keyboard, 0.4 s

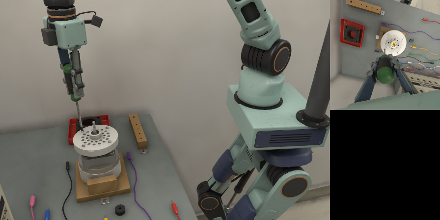R -240 348 706, 0 100 -1, 71 -1 -71, 26. Base. Camera 642, 0 51 86, 100 0 0

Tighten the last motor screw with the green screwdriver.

> r4 q3 x26
